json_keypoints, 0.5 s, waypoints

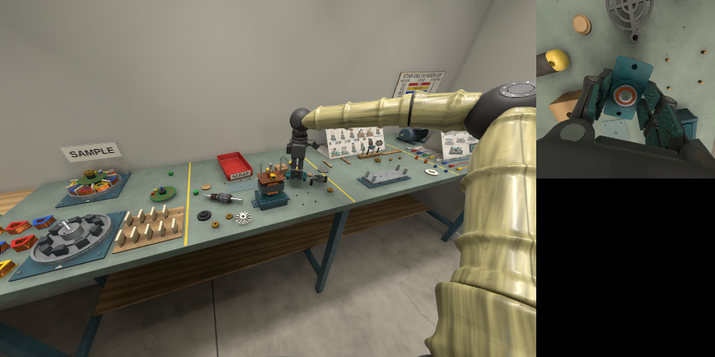R 762 -330 65, 0 -1 -100, -90 44 0, 47. Base. Head -15 33. Camera 136 -25 478, 81 -22 -54, -27 -96 0
{"arm": {"points": [762.1, -328.5, 185.2, 792.6, -344.2, 65.3, 731.9, -314.8, 65.0]}, "base": [0.0, 0.0, 0.000], "head": [-0.270, 0.575]}

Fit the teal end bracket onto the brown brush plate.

{"arm": {"points": [737.6, -285.6, 320.9, 767.3, -291.5, 200.9, 707.9, -279.9, 200.9]}, "head": [-0.272, 0.575]}
